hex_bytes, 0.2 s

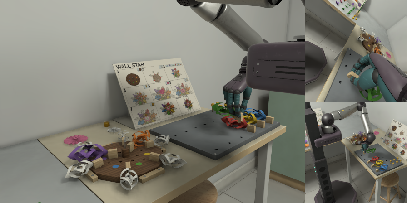R 290 246 809, 0 100 0, -83 0 -55, 7, tips 15 35 124, 24 57 125, 7 57 125, -10 40 59, -21 40 53. Base. Camera 339, -1 24 97, 100 3 0

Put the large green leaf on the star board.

7E2A277D78057F8C3CFFF800800800800800800800800800800800800800800800800800800
